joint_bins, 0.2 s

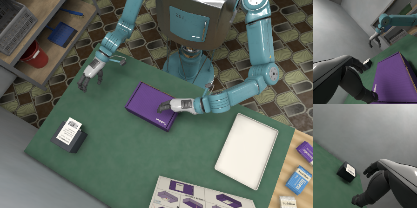R joints 34 18 -12 115 -10 -76 31, 610 -292 1009, 51 -16 -85, 81 -26 53, 70, tips 15 5 124, 21 89 126, 4 89 125. L joints 61 35 -40 92 88 -57 -31, 577 93 1016, 19 -40 -90, -39 81 -44, 72, tips 15 -3 125, 21 -90 125, 4 -90 125. Torso joints 291. Base. Camera 790 201 1847, -25 -20 -95, -41 91 -8

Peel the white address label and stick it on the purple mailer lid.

131 124 125 119 114 132 134 169 128 133 128 128 125 128 128 125 128 132 120 129 109 139 122 106 176 128 125 128 128 132 128 128 132 128 128 128 128 128
